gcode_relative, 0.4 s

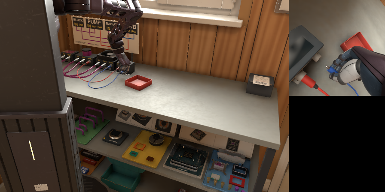R 482 -308 41, 18 30 -94, -45 -82 -35, 7, tips 13 28 105, 21 48 106, 5 49 106, -9 36 47, -18 35 43. Base. Camera -840 -321 592, 88 -8 -48, -8 -100 2

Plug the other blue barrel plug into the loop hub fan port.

G91 G1 X5.8 Y-4.4 Z0.5 A0.1 B1.0 C-0.4 S0.0
M100 (thumb) 1.0 0.6 -0.5
M100 (middle) -0.2 -1.1 -0.5
